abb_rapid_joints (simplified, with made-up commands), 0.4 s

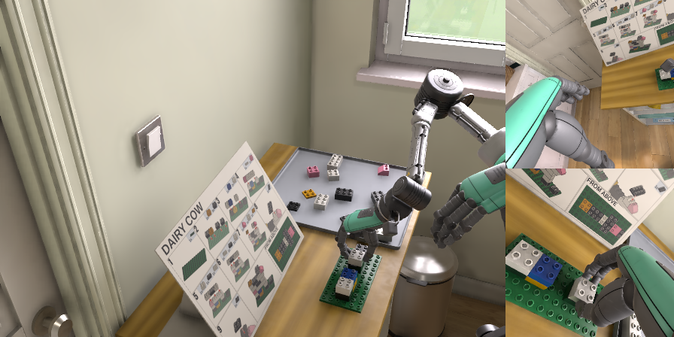R joints -36 126 54 134 69 -81 105, 468 -188 47, -1 0 -100, 89 -45 -1, 27, tips 15 24 124, 24 66 125, 6 66 125, -10 42 56, -22 42 51. L joints 148 43 -70 116 106 -110 76, 348 95 347, 0 0 -100, -100 0 0, 96, tips 15 12 123, 21 -106 124, 4 -106 125, -13 -107 122, -28 -104 102. Torso joints 160. Base. Camera 691 751 909, 1 -84 -54, -100 2 -5
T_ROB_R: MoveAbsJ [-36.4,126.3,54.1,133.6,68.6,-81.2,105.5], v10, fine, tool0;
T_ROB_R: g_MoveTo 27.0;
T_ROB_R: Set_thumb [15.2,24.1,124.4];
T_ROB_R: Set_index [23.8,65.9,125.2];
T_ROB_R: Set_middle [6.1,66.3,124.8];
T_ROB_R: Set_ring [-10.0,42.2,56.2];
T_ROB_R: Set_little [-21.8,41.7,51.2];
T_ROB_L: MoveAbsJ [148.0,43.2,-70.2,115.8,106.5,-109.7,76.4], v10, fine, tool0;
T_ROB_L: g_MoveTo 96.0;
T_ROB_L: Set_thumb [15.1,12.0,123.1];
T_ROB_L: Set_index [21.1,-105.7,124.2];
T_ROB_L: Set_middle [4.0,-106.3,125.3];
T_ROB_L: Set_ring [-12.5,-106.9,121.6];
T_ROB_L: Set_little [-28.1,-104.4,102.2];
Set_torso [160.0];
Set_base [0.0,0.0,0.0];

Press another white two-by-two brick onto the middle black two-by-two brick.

T_ROB_R: MoveAbsJ [-37.4,126.7,53.2,133.4,67.4,-80.5,106.3], v10, fine, tool0;
T_ROB_R: g_MoveTo 11.6;
T_ROB_R: Set_thumb [18.4,50.2,116.4];
T_ROB_R: Set_index [21.7,51.9,121.2];
T_ROB_R: Set_middle [6.1,55.4,120.8];
T_ROB_R: Set_ring [-9.9,42.9,56.7];
T_ROB_R: Set_little [-21.1,40.8,51.9];
T_ROB_L: MoveAbsJ [147.9,43.2,-70.3,115.7,106.4,-109.6,76.3], v10, fine, tool0;
